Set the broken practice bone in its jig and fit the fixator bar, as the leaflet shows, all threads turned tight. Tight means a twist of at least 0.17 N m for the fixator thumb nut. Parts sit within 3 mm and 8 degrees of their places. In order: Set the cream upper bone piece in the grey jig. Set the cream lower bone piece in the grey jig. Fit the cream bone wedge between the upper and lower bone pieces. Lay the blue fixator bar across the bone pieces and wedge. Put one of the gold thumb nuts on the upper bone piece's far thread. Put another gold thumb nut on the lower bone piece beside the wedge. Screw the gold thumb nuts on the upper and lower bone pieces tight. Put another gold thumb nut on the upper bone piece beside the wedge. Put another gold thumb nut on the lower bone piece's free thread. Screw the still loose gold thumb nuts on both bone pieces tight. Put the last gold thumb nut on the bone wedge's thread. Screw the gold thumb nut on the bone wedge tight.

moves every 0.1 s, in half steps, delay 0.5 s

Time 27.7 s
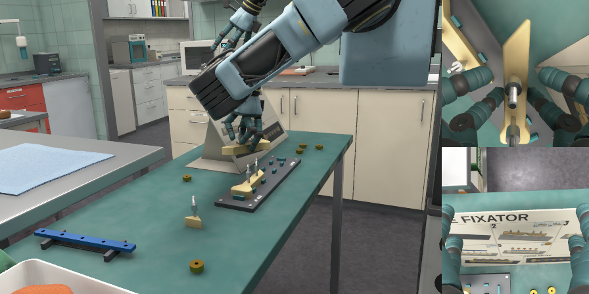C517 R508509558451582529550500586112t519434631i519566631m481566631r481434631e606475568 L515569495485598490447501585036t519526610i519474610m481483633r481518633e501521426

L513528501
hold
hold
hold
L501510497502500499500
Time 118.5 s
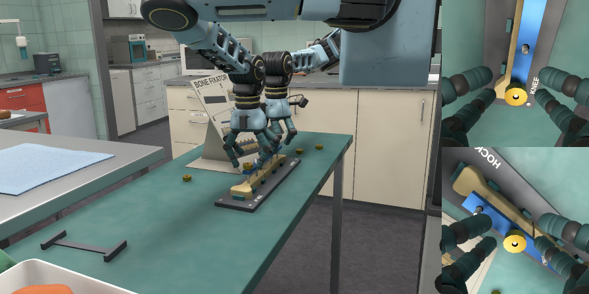C517 R537572500500600500525500403036t519474611i519526611m481528630r481472630e588516557 L516572471500600500594500466036t519526610i519474610m481471631r481529631e484480412

R490496517501368502500e487464513
R486496514501356502500e485462513
R483498511501354502500
R481498508502354499500
R479500502502354499500
R480502499500360500500
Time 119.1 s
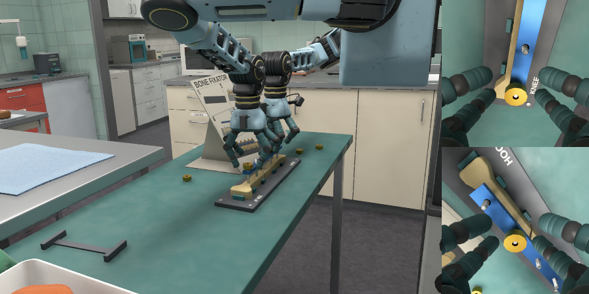C517 R536572502500600500553500415036t519474611i519526611m481526631r481475631e587515558 L516572471500600500594500466036t519526610i519474610m481471631r481529631e484480412

R486502497500400500500
R493500497500444500500
R499500498501480502500
hold
hold
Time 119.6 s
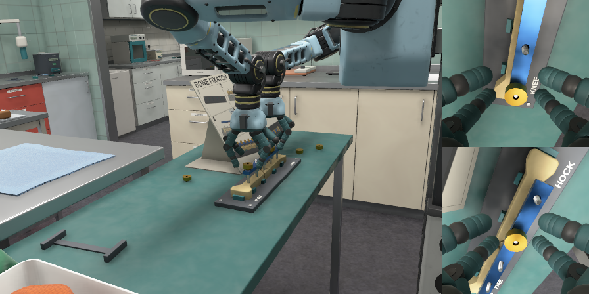C517 R532572504500600500600500503036t519474611i519526611m481526631r481475631e584508560 L516572471500600500594500466036t519526610i519474610m481471631r481529631e484480412

hold
hold
Rm500492500r500509500
Rm500486498r500516497
Rm500482494r500518494
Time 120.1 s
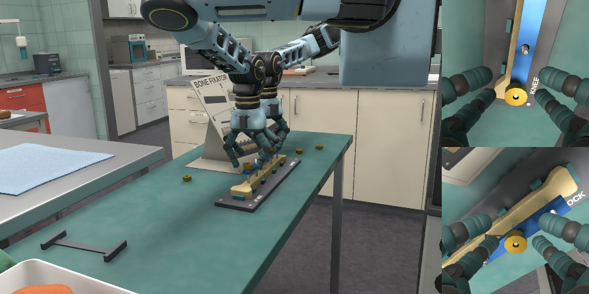C517 R531572504500600500593500537036t519474611i519526611m481526631r481475631e581506560 L516572471500600500594500466036t519526610i519474610m481471631r481529631e484480412

Rm500482493r500518493
Rm500482493r500518493
Rm500482493r500518493
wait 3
R504498499500520500500
R507498500500536500500
R507498500500534500500
hold
R503498498500508500500
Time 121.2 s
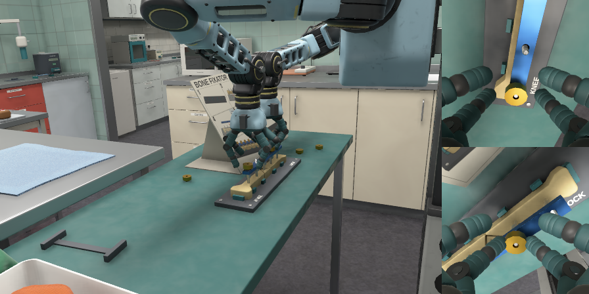C517 R531573504500600500593500537036t519474611i519526611m481517630r481483630e581506560 L516572471500600500594500466036t519526610i519474610m481471631r481529631e484480412

hold
hold
hold
R509498499500540500500
R513498498500572500500
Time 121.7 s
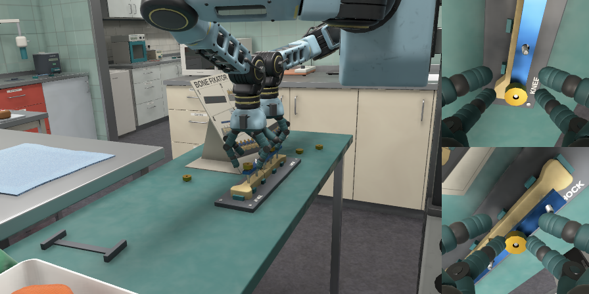C517 R531572504500600500598500521036t519474611i519526611m481518630r481483630e582507560 L516572471500600500594500466036t519526610i519474610m481471631r481529631e484480412

R513498498500572500500
hold
hold
hold
hold
Rm500503499r500498499
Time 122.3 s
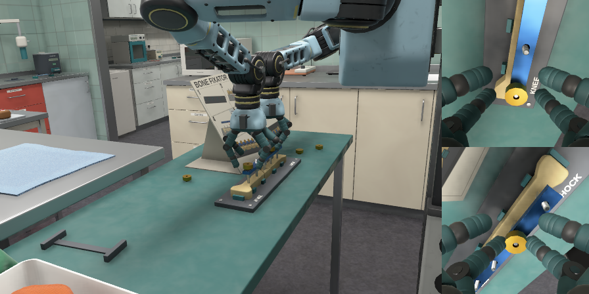C517 R532572504500600500600500504036t519474611i519526611m481518630r481483630e583508560 L516572471500600500594500466036t519526610i519474610m481471631r481529631e484480412

R502500503500500500500m500511500r500488500
Rm500510499r500489499
Rm500511499r500488499
Rm500507500r500494500
Rm500503501r500499501
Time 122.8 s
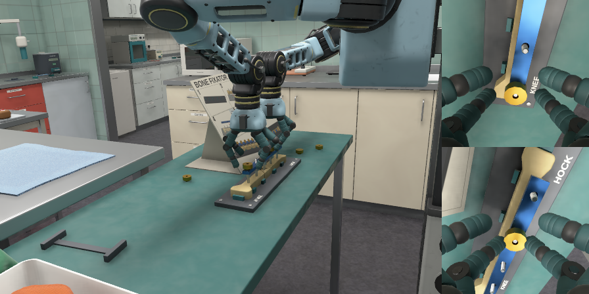C517 R533572503500600500599500485036t519474611i519526611m481517630r481483630e584509560 L516572470500600500594500466036t519526610i519474610m481471631r481529631e484480412

Rm500500502
R502498499r500502501
hold
hold
hold
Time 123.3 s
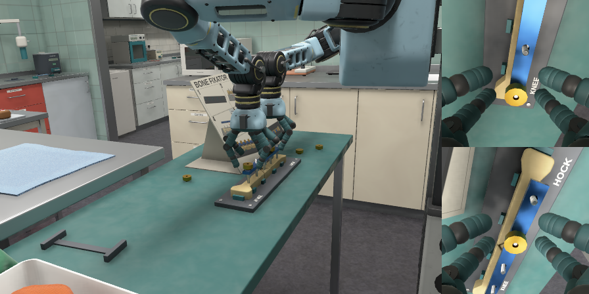C517 R533572504500600500599500485036t519474611i519526611m481529629r481470630e584509560 L516572471500600500594500466036t519526610i519474610m481471631r481529631e484480412

R499478510500490500500 L496476501500474500500
R497460528500474500500 L488456503500448500500
R494458559500446500500 L465456516500416500500
R491472588500422500500 L442478529500398500500e499494496
R492488607500404500500 L420506542500384500500
R496498616500396500500 L408524550500380500500
R513510609500392500500 L403534553501378502500
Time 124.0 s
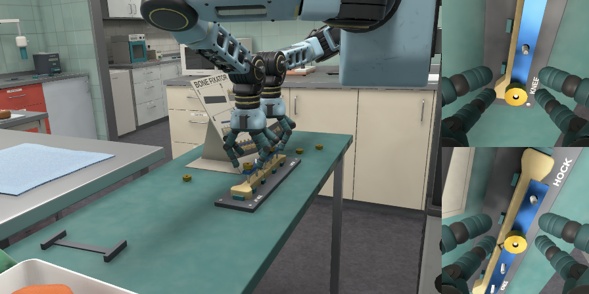C517 R533572504500600500599500486036t519474611i519526611m481529631r481471631e585509560 L516572471500600500595500468036t519526610i519474610m481471631r481529631e484480412

R535520595501390502500e569472516 L400536552501378502500
R563534576503392501500e581478513 L400536552501380502500
R583542560503394501500e588478509 L402534551501380502500
R597548548502400499500 L402534551501382502500
R597550541500406500500 L405534549501384504500
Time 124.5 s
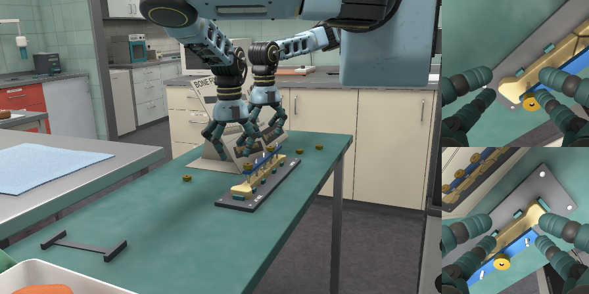C517 R531566521500600499592500538036t519474611i519526611m481529631r481471631e593501565 L504568477501600500593499538036t519526610i519474610m481471631r481529631e483480411

R588546535500416500500 L415532545502396503500
R576538526500428500500 L428526536502412503500
R550524517502452499500 L453516524502442503500
R526512507 L475508510501470502500
hold
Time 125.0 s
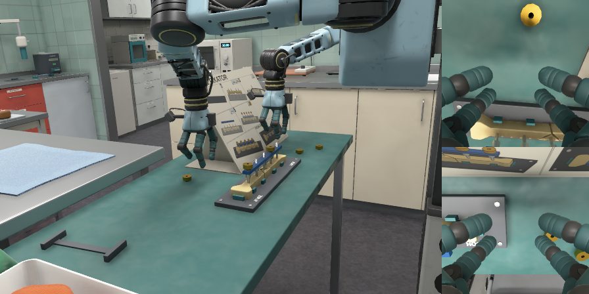C517 R543573538500600500540500592036t519474611i519526611m481529631r481471631e610496568 L483576488501600500531500595036t519526610i519474610m481471631r481529631e486488419

hold
R501498497500500500500 L501500497
hold
hold
R501516497 L503516498
